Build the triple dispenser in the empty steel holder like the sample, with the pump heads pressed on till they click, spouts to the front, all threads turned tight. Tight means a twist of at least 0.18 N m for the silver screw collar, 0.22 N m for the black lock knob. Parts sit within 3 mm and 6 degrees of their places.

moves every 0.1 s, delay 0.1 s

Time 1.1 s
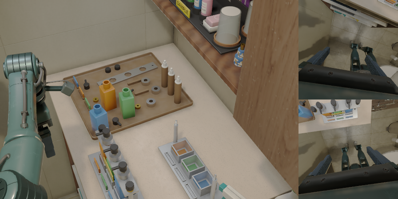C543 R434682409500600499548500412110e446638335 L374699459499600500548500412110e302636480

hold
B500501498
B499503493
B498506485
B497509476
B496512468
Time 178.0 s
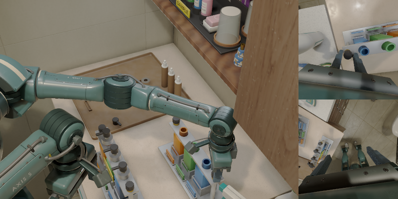C543 R463682365499600500461500408110e413638309 L546735419499600500489500599033e479682452

L500500500500445500500
L500500500500444500500e501499500
L500500500500444500500
L500500500500444500500
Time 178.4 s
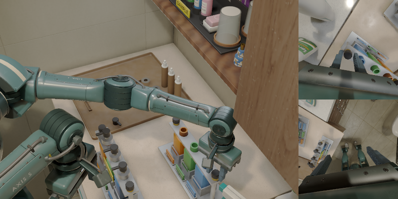C543 R463682365499600500461500408110e413638309 L546735419499600500422500562033e479683452

L500500500500444500500
L500500500500444500500
L500500500500443500500
L499500500500444501500
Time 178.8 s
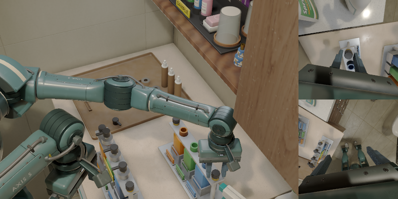C543 R463682364499600500461500408110e413638309 L547735419500600499401500487033e479684452

L499500500500444501500e501497499
L500500500500444500500
L500500500500444500500
L500501500500444500500
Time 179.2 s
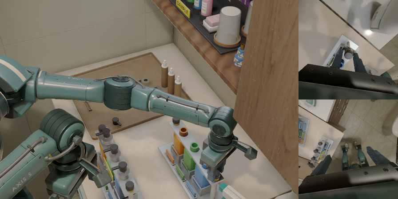C543 R463682364499600500461500408110e413638309 L546735419499600500440499420033e479683452

L500501500500444500500
L500500500500444500500
L499500500500445500500
L500500499500444500500
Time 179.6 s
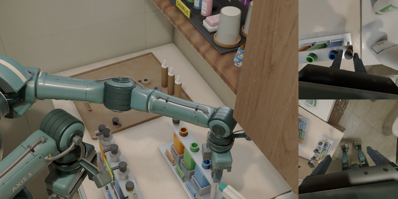C543 R463682365499600500461500408110e413638309 L546735419500600500516500401033e479685452

L500500500500446500500
L500500500500459501500
L500500500500475500500
L500500499500489500500
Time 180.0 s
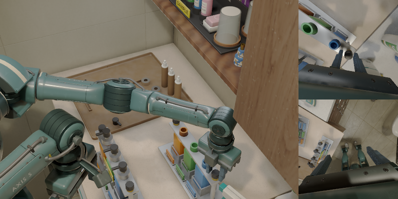C543 R463682365499600500461500408110e413638309 L546735419499600500577500436033e479686451

hold
L500500500500500500500
L500500500500500500483
hold
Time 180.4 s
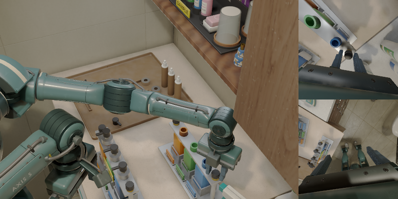C543 R463682365499600500461500408110e413638309 L546735419499600500583500444033e479686451

hold
hold
L499499501500503500500
L499499501500516500500
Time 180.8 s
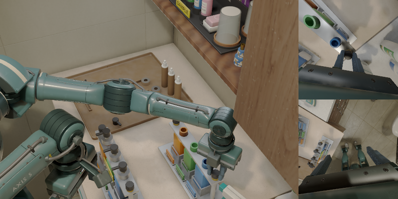C543 R463682364499600500461500408110e413638309 L547735419499600500583500444024e479686451

L499499501500531500500e501496503
L499499501500544500500
L499499501500552500500
L499499501500555500500
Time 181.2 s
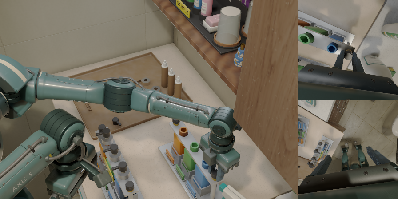C543 R463682364499600500461500408110e413638309 L547735419499600500549500413024e479685451

L499499501500556500500
L499499501500557500500
L499500501500557500500
L499500501500556500500
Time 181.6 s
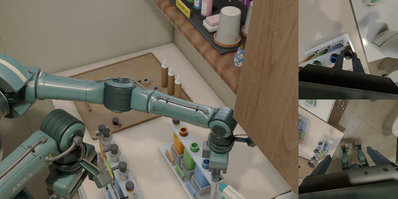C543 R463682364499600500461500408110e413638309 L547735419499600500471500404024e479684451

L499500501500556500500
L499500501500558500500e502496502
L499500501500557500500
L499500501500557500500
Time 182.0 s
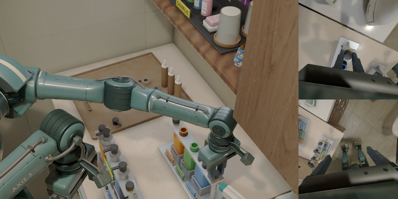C543 R463683364499600500461500408110e413638309 L546735419500600499412499453024e479684452

L500500501500557500500
L500500501500557500500
L500500501500557500500
L500500501500557500500
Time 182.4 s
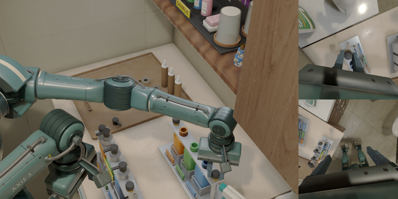C543 R463682364499600500461500408110e413638309 L546735418499600499405500531024e479683452

L500500501500556500500
L500500501500555500500
L500500501500556500500e499495503
L500500501500556499500
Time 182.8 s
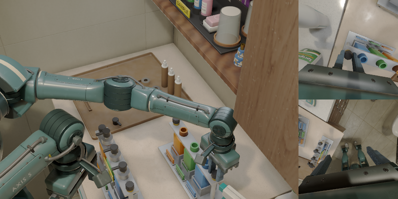C543 R463682364499600500461500408110e413638309 L546735419499600499457500590024e479683451

L500500501500553499500
L500500501500540500500
L500500501500525500500
L500500501500512500500
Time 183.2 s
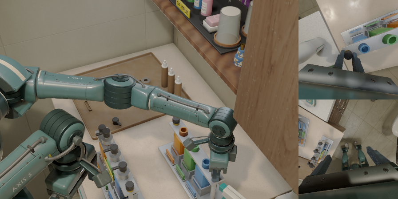C543 R463682364499600500461500408110e413638309 L546735419499600500521501598024e479682452

hold
hold
L500500501500500500510
L500500501500500500509
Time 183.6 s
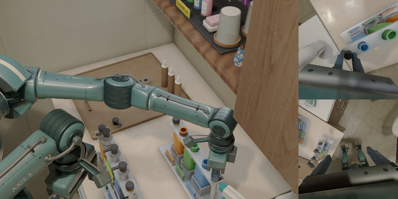C543 R463682364499600500461500408110e413638309 L546735419499600500527500596024e479682452

hold
hold
L500500499500497500500
L500500499500484500500
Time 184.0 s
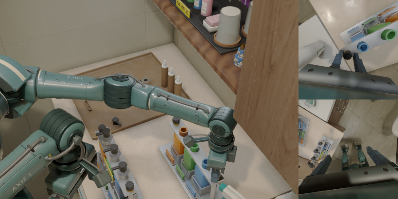C543 R463682365499600500461500408110e413638309 L546735419499600500527500596033e479682452

L500500500500469500500
L500500500500456500500
L500500500500449500500
L500499500500446500500
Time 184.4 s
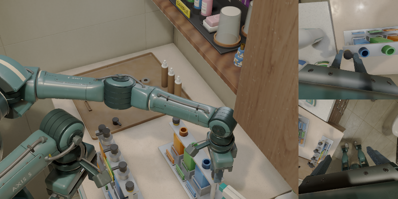C543 R463682365499600500461500408110e413638309 L546735419499600500480500598033e479682452

L500499500500444500500
L500500500500444500500
L500500500500443500500e501497500
L500500500500444500500
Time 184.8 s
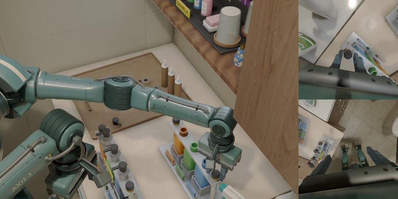C543 R463682365499600500461500408110e413638309 L546735419499600499416500553033e479683452

L500499500500445500500
L499500500500444500500
L500500500500444500500
L500500500500444500500
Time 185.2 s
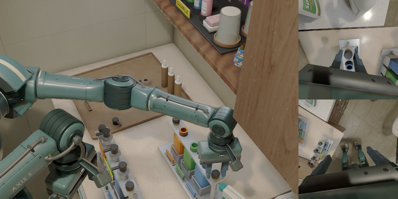C543 R463682365499600500461500408110e413638309 L546735419500600500403500477033e479683452

L500500500500444501500
L500500500500444501500
L500501500500444500500
L499501500500444500500
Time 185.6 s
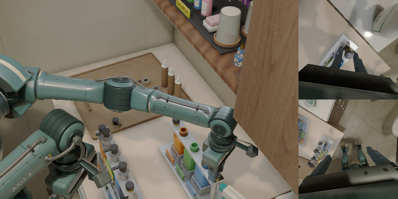C543 R463682364499600500461500408110e413638309 L546735419499600500448499414033e479684451

L500500500500444500500e500498502
L500499499500444500500
L500499500500444500500
L499500500500444500500
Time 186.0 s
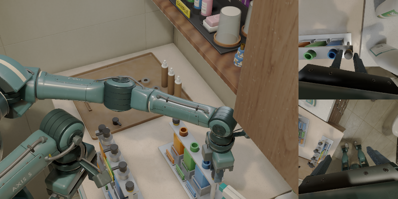C543 R463682364499600500461500408110e413638309 L546735419499600500526500403033e479684451

L500500500500447500500
L500500500500460500500
L500500500500475500500
L500500500500489500500
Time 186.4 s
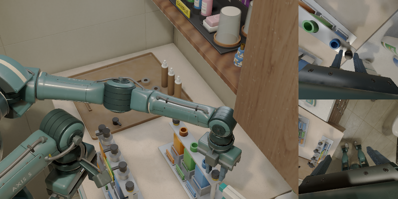C543 R463682364499600500461500408110e413638309 L546735419499600500580500439033e479685451

L500500500500496500500
hold
L500500500500500500483
hold
